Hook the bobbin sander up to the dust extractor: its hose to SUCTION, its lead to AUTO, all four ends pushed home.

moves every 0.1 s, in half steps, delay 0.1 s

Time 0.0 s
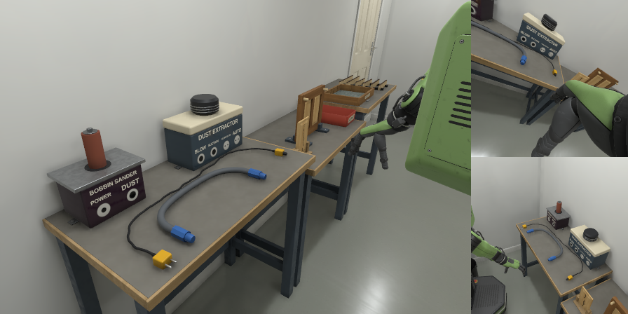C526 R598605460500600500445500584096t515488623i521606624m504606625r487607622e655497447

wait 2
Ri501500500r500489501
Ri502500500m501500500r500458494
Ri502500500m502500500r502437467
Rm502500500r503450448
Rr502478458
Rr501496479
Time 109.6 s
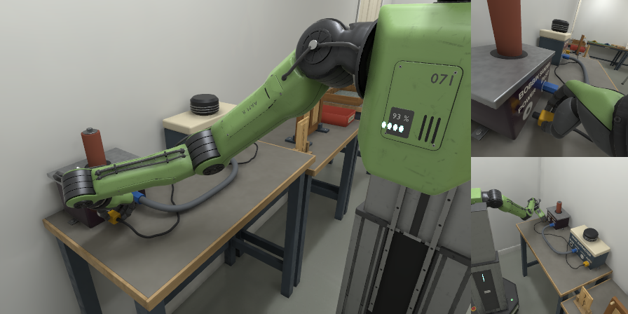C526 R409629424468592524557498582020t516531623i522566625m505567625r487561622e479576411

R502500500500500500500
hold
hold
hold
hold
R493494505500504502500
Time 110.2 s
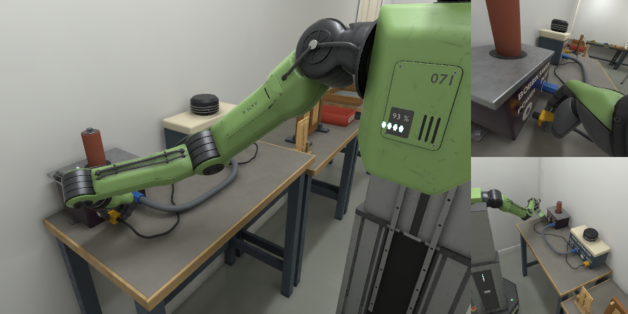C526 R409629424468592524557498582020t516531623i522566625m505567625r487561622e479576411

R486492509498508502500
R486494509
R490498506
R493498505500500502500
R495500505
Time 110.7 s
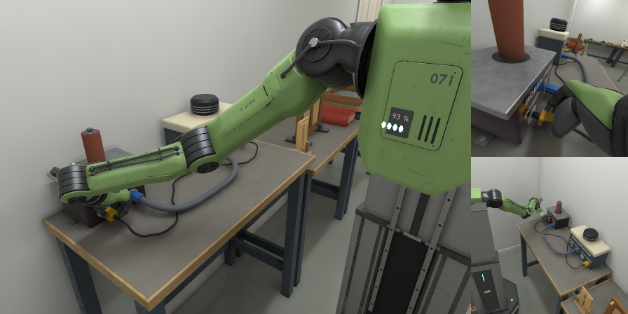C526 R406628426469592524560499580020t516531623i522566625m505567625r487561622e477574409

R495500503
R495500503498500500500
hold
hold
R493500505t505533485i498479492m500489496
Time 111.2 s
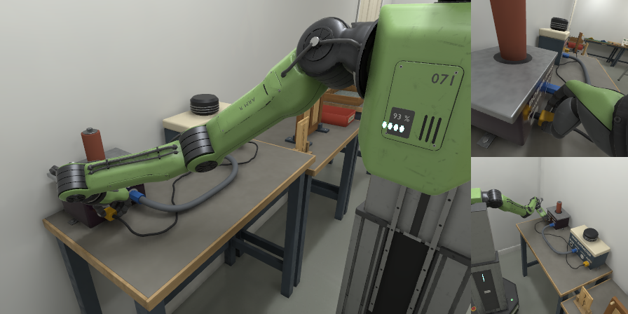C526 R405628426468592524561500580020t516532623i522566625m505567625r487561622e476573409

R488500508498500500500t508545473i498471487m500485494
R485500511498500500500t508546471i499470486m500484493
R483502513498500502500t509547471i499468486m501483493r500499500
R482504515498502502500m501483493
R480502516495504503500
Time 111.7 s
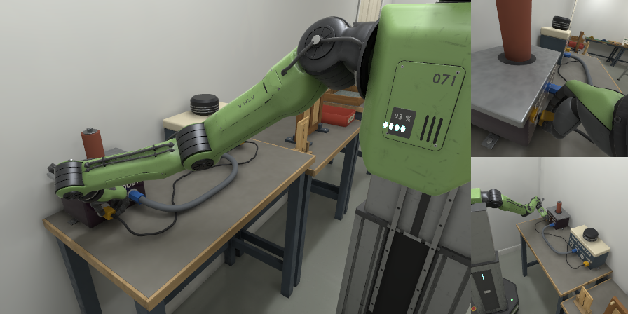C526 R404628428469592522561502579019t514533623i520567625m504567625r487562622e474571408

R473504519495504505500t508545472i499469486r501491497
R469504520494504507500
R471506520t509544474i499469487
R471506520496500507500
R471506520496502507500
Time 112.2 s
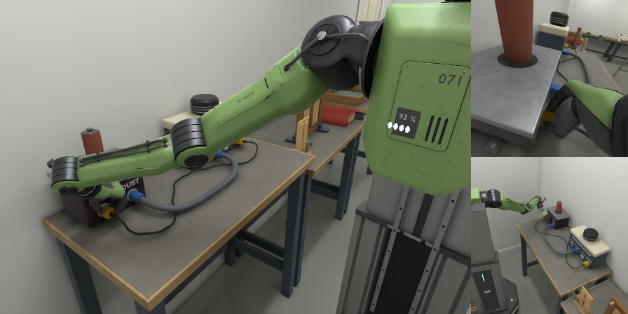C526 R402628429469593520564505576019t512533623i519567625m504568625r486562622e471568405

R471506518
R481506512501496504500
R490504506506490501500
R497504503506488501500t510543475i500470488m501483494
R500504502506490501500r502493497
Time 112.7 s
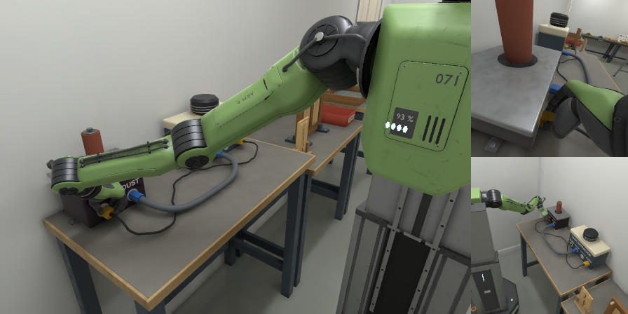C526 R402628429469593521563503577019t513533623i520567625m504568625r486561622e471569405

R500504502i499471488r501495498
R497502503t507542476
R497502503500498500500t506541477i497472488m500485494r500495498
Rt505541478i497473489
R500502500500500500500t506540478m500486494r501496499
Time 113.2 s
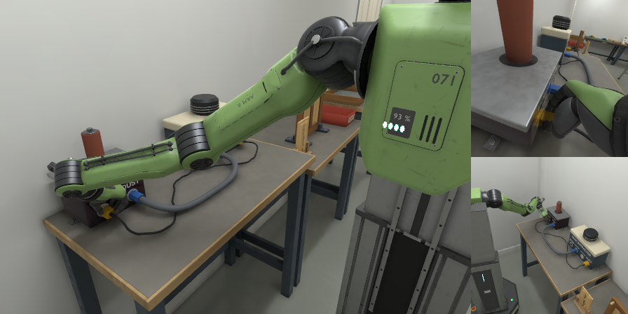C526 R403628428468592522561502579019t514532623i518566625m504567625r487560621e474571408

hold
Rr501497499
hold
R500500500500500500500
Rt506540478
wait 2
Rt505538481m501486495r501498499
Rt502520493i503486496m500493498r500499500
Rt500499500i499500500m500500501r500501500
Rt500499500i499502500m500502500r500502500
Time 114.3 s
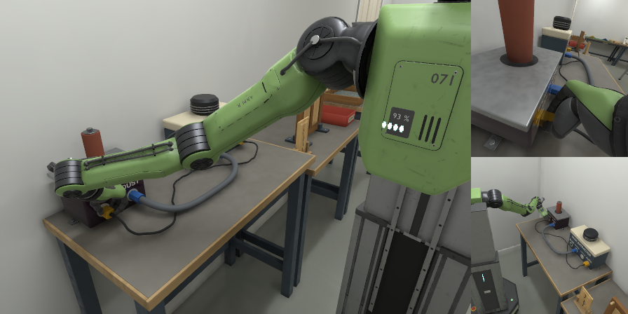C526 R403628428468592522560502580020t514532623i517567625m504567625r487560621e474571408

Rt500498500i498503500m500503500r500503500
Rt500497499i499503499m500504499r500504500
Rt501492500i501504500m500504500r500508500
Ri503502500m501501500r500510500
Rt501495501m501500500r501508500
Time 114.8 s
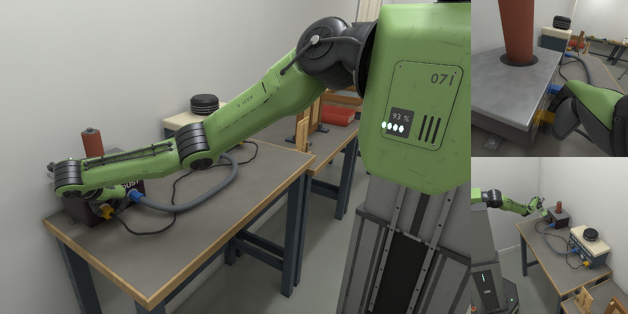C526 R402628428468592522561502579030t514527623i516571625m503572625r487565622e474571408

R505490497502500500500t501490501i503508500m501508500r501512500
R512476492504500499500t501487501i503513500m500513500r501513500
R516464483508496502500i502511500
R520458476508492508500
R525464462509482516500r500502500
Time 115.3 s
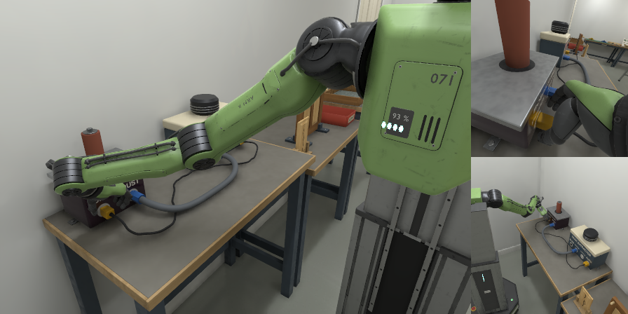C526 R404623427467591525560500580057t515512625i520583625m504583626r488583622e476572410

R532474448505472524500t500499500
R543482436500466527500
R554480432496464528500
R562478434492466527500
R564476441489468522500
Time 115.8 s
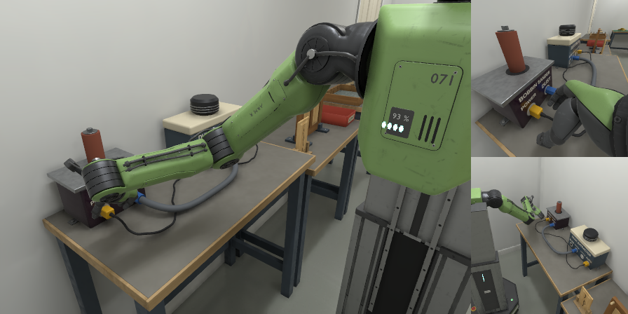C526 R413615412444581516537507593061t515509625i521585625m504585626r488585622e489578424

R558476451490474516500
R545480463492482510500
R526488477495488505500
R508496490
hold
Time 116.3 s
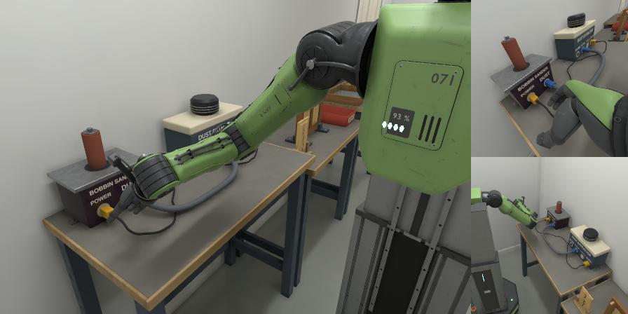C526 R426609400431573498515518597061t515509625i521585625m504585626r488585622e498578434

R500500498
hold
hold
hold
hold
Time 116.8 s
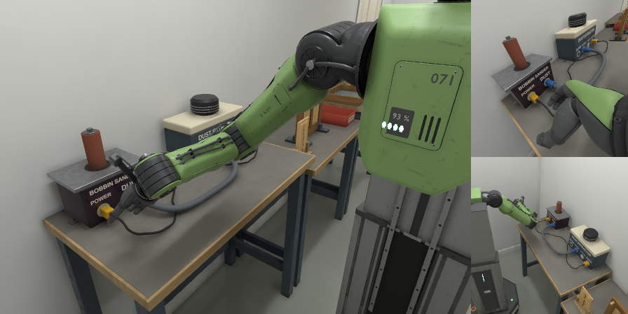C526 R426609400431573497515518597061t515509625i521585625m504585626r488585622e498578434

hold
hold
hold
hold
hold
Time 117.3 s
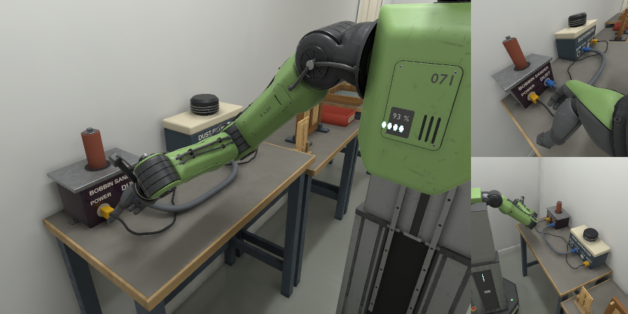C526 R426609400431573497515518597061t515509625i521585625m504585626r488585622e498578434

done
